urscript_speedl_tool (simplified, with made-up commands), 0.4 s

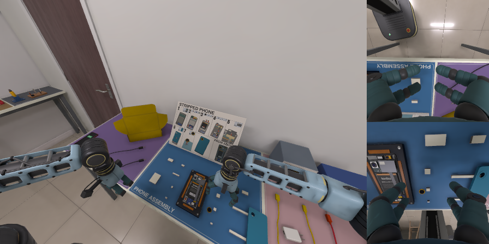R 159 564 231, -6 99 -9, 89 1 -46, 83, tips 18 -50 131, 19 49 132, -19 49 132, -19 -49 132. L -262 515 236, 0 100 0, -90 0 43, 24, tips 18 20 109, 19 -20 109, -19 -20 109, -19 20 109. Base. Camera 646, 0 61 79, 100 0 0

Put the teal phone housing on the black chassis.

right: speedl(in_tool([-0.052, 0.257, 0.011, -0.02, 0.17, -0.02]), a=5)
right: rq_move(63)
right: set_thumb([0.000, -0.002, 0.000])
right: set_index([0.000, 0.006, -0.002])
right: set_middle([0.000, 0.008, -0.002])
right: set_ring([0.000, -0.009, -0.002])
left: speedl(in_tool([0.000, 0.000, 0.000, 0.00, 0.00, 0.00]), a=5)
left: rq_move(201)
left: set_thumb([0.000, 0.000, 0.000])
left: set_index([0.000, 0.000, 0.000])
left: set_middle([0.000, 0.000, 0.000])
left: set_ring([0.000, 0.000, 0.000])
set_base([0.000, 0.000, 0.000])
